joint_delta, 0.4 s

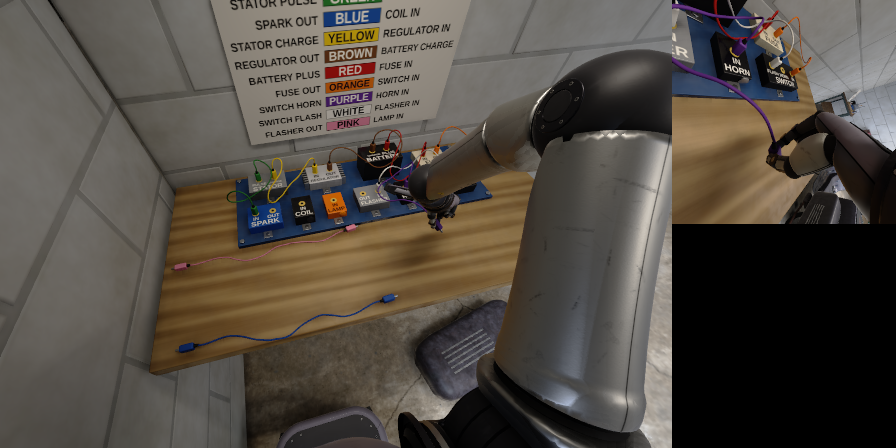R joints 139 22 -5 106 93 40 -68, 476 -360 90, -14 -6 -99, 50 -87 -1, 4, tips 13 27 104, 14 49 105, 6 38 52, -8 36 47. Torso joints 799. Base. Head -14 52. Camera 124 -20 615, 60 -15 -78, -25 -97 0

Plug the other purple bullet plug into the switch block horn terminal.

R621658379489274328713496t502511497i502489496m500500500r500500500 B500500500
